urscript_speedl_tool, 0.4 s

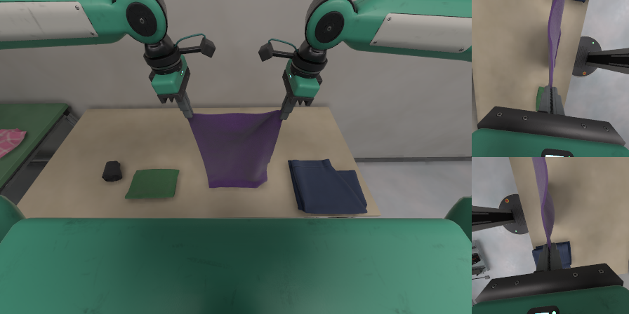R 136 308 341, -10 99 -1, 0 1 100, 3. L -131 297 336, 9 100 -1, -1 -1 -100, 2. Base. Head 0 57. Camera 1547, 0 84 54, 100 0 0

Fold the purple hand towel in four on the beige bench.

speedl(in_tool([-0.009, 0.111, 0.095, 0.00, 0.00, 0.00]), a=5) # right
rq_move(255) # right
speedl(in_tool([-0.007, -0.112, 0.094, 0.00, 0.00, 0.00]), a=5) # left
rq_move(255) # left
set_base([0.000, 0.000, 0.000])
set_head([0.00, 0.00])
